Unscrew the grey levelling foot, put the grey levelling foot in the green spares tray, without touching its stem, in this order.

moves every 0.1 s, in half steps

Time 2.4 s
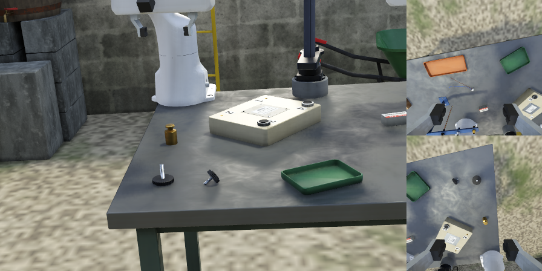C519 R473556564500600500403500525080e472464677 L594555519500600500403500525080e636467626

hold
R512508510500504500500
R533520522500512500494
R553532535500520500500
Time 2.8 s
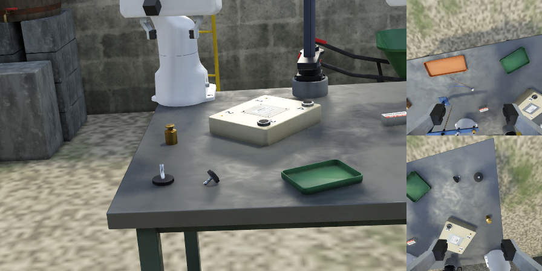C519 R477559567500600500405500532074e472464678 L594555519500600500403500525080e636467626

R565540545500524500496
R575546551500526500500
R575548551500526500496
R573552551500526500500
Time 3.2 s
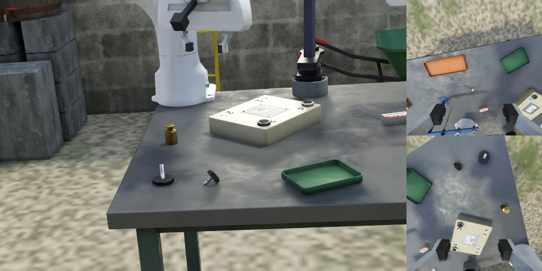C519 R494569578500600500414500551067e475463682 L594555519500600500403500525080e636467626

R573552551500526500496
R572554549500526500500
R572558547500526500496
R568562546500526498500
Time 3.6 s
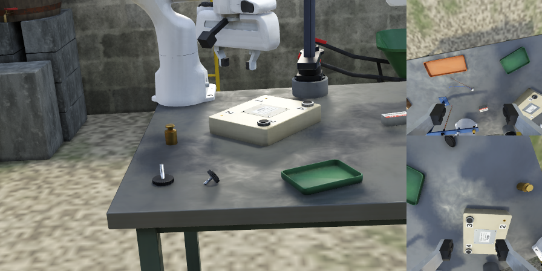C519 R510582589499600500427500568059e478464681 L594555519500600500403500525080e636467626

R563566545500526498500
R554566537500524500500
R540562527502520500500
R523550516500514498500
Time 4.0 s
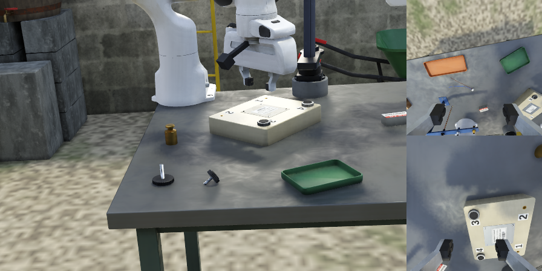C519 R520596596500600500440499580059e481466673 L594555519500600500403500525080e636467626

R512534508500504498497
R503520504
R500508500
R500502500500500500500
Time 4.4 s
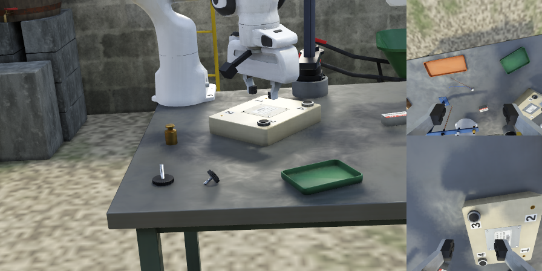C519 R521600597500600500441500580056e482467669 L594555519500600500403500525080e636467626

hold
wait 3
R500514498500500500497
R500530498500500500494
R498544500
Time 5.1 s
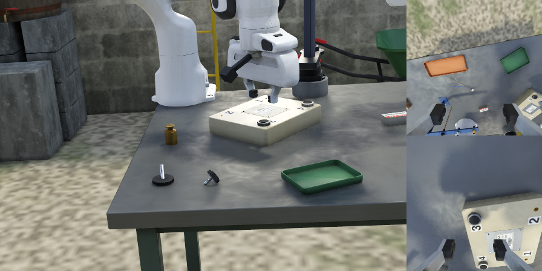C519 R521603597500600500441500581050e482469666 L594555519500600500403500525080e636467626

R500550500500500500497
R500550502
R500542500
R500530500
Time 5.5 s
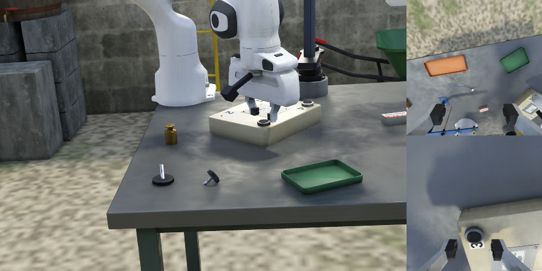C519 R521613596500600501441500581047e484474657 L594555519500600500403500525080e636467626

R500522502
hold
R500502500
hold
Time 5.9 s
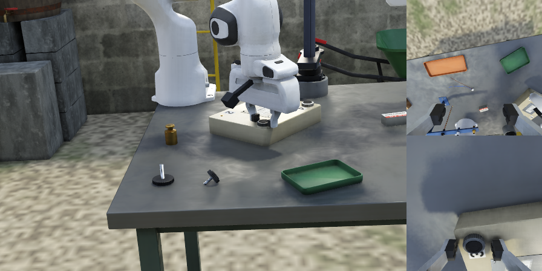C519 R521616597500600500441500581047e484475655 L594555519500600500403500525080e636467626

R500500500500500500479
hold
hold
hold
hold
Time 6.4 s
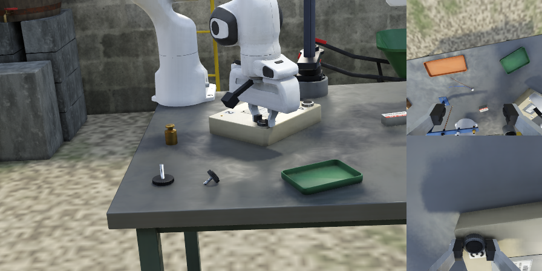C519 R521616597500600500441500581029e484475655 L594555519500600500403500525080e636467626

hold
R498500500500500500495
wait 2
R500500500500456500500
R500500500500412500500
R500500500498400500500
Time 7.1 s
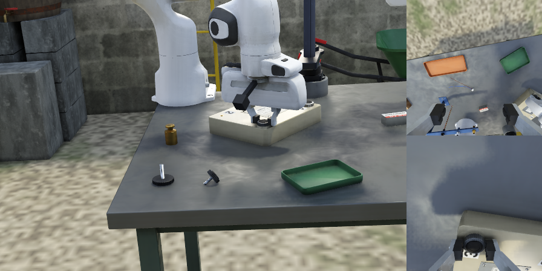C519 R521616597500600500412500548029e483475654 L594555519500600500403500525080e636467626

R500500500500400500500
R500500500500400500500
R500500500500402500500
R500500500500402500500
